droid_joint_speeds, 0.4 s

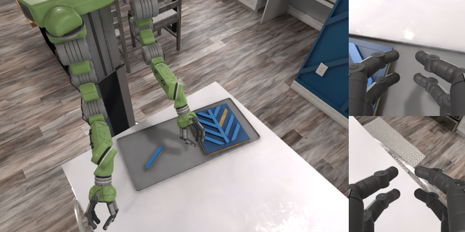R joints 30 -11 51 74 136 83 -89, 533 -547 117, 43 -61 -67, -82 -57 0, 22, tips 18 -19 147, 18 19 147, -18 18 146, -18 -18 147. L joints -28 -28 82 48 12 -72 122, 580 -32 88, 64 -19 -75, -29 -96 -1, 21, tips 18 19 146, 18 -19 147, -18 -18 146, -18 18 146. Torso joints 801. Base. Camera 893 -578 1108, -38 47 -80, 77 63 1

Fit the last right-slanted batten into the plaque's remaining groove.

[0.00, 0.00, 0.00, 0.00, 0.00, 0.00, 0.00, 0.82, 0.000, 0.000, 0.000, 0.000, 0.000, 0.000, 0.000, 0.000, 0.000, 0.000, 0.000, 0.000, -0.04, -0.07, 0.01, 0.06, 0.79, -0.05, -1.11, 0.83, 0.000, 0.000, 0.000, 0.000, 0.000, 0.000, 0.000, 0.000, 0.000, 0.000, 0.000, 0.000, 0.000, 0.000, 0.000, 0.000]
